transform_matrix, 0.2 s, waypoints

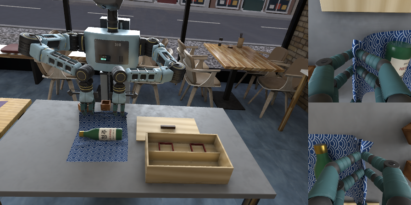R 423 -88 83, 0 0 -100, -100 -1 0, 0, tips 18 -4 131, 19 10 131, -19 17 129, -19 2 128. L 423 68 84, 0 0 -100, 100 0 0, 0, tips 19 0 130, 19 -15 130, -19 -14 131, -19 1 130. Base. Camera 1354 144 704, -86 9 -50, 6 99 8
right matrix: 0.010 -1.000 -0.001 0.423 -1.000 -0.010 -0.001 -0.088 0.001 0.001 -1.000 0.083; gripper: 0.000; thumb: 0.018 -0.004 0.131; index: 0.019 0.010 0.131; middle: -0.019 0.017 0.129; ring: -0.019 0.002 0.128
left matrix: -0.002 1.000 0.001 0.423 1.000 0.002 -0.001 0.068 -0.001 0.001 -1.000 0.084; gripper: 0.000; thumb: 0.019 0.000 0.130; index: 0.019 -0.015 0.130; middle: -0.019 -0.014 0.131; ring: -0.019 0.001 0.130
base: 0.000 0.000 0.000

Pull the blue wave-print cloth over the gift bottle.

right matrix: 0.010 -1.000 0.000 0.440 -1.000 -0.010 -0.002 -0.088 0.002 0.000 -1.000 0.102; thumb: 0.019 0.022 0.113; index: 0.019 -0.029 0.102; middle: -0.019 -0.018 0.108; ring: -0.019 0.032 0.101
left matrix: -0.003 1.000 0.002 0.439 1.000 0.003 0.000 0.068 0.000 0.002 -1.000 0.104; thumb: 0.018 -0.025 0.112; index: 0.019 0.024 0.105; middle: -0.019 0.025 0.105; ring: -0.019 -0.034 0.100
